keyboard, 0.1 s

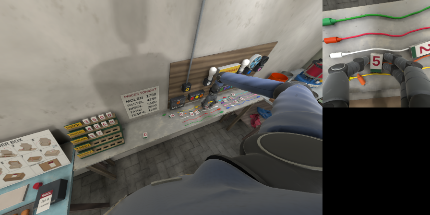R 483 861 757, -1 100 0, -98 -1 -20, 38, tips 0 -31 176, 15 30 178, -15 30 178. Base. Head -21 49. Camera 884, 0 76 66, 100 1 0

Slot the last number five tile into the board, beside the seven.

> x1
